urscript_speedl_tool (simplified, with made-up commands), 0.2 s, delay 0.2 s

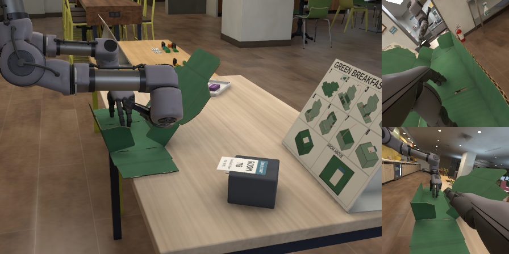R -128 463 1144, -40 87 27, 15 -23 96, 29, tips 56 104 74, 30 143 97, 5 153 102, -20 144 98, -44 122 85. L -243 530 1475, 2 100 -3, -53 4 84, 96, tips 15 14 122, 26 -106 124, 5 -106 125, -11 -40 66, -27 -37 60. Base. Camera 1345, 0 35 94, 100 -1 0

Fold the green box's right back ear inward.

right: speedl(in_tool([-0.012, 0.158, 0.099, -0.35, 0.06, -0.12]), a=5)
right: rq_move(177)
right: set_thumb([0.000, 0.000, 0.000])
right: set_index([0.000, 0.000, 0.000])
right: set_middle([0.000, 0.000, 0.000])
right: set_ring([0.000, 0.000, 0.000])
right: set_little([0.000, 0.000, 0.000])
left: speedl(in_tool([0.000, 0.000, 0.000, 0.00, 0.00, 0.00]), a=5)
left: rq_move(18)
left: set_thumb([0.000, 0.000, 0.000])
left: set_index([0.000, 0.000, 0.000])
left: set_middle([0.000, -0.005, 0.000])
left: set_ring([0.000, 0.000, 0.000])
left: set_little([0.000, 0.000, 0.000])
set_base([0.000, 0.000, 0.00])
